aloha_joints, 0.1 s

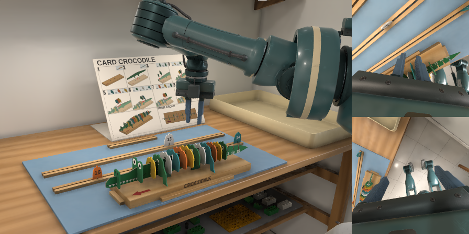R joints 118 7 -90 81 -63 97 -104, 415 39 330, 0 0 -100, 0 -100 0, 110. L joints 21 106 -34 112 100 -73 14, 325 484 134, 1 0 -100, 3 -100 0, 23. Torso joints 372. Base. Camera -684 311 469, 93 21 -31, 24 -97 4
[0.360, 1.855, -0.587, 1.951, 1.750, -1.273, 0.249, 0.21, 2.056, 0.115, -1.577, 1.409, -1.101, 1.692, -1.819, 1.00, 0.372, 0.000, 0.000, 0.000]

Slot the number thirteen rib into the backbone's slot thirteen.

[0.338, 1.732, -0.515, 1.741, 1.692, -1.370, -0.231, 0.21, 2.056, 0.114, -1.577, 1.408, -1.100, 1.692, -1.819, 1.00, 0.372, 0.000, 0.000, 0.000]
